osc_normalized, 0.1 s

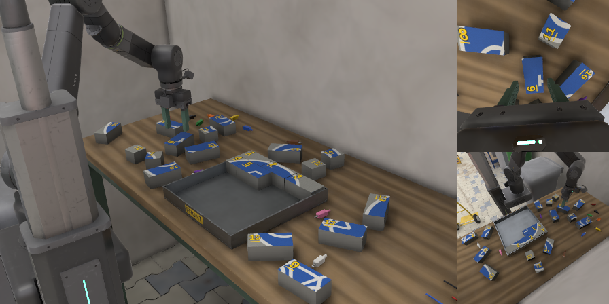R 300 -472 934, 0 0 -100, -88 -47 0, 60. Camera -1097 134 1555, 79 -44 -43, -52 -85 -7

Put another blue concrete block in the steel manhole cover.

[-0.005, 0.000, -0.064, 0.000, 0.000, 0.000, -0.10]
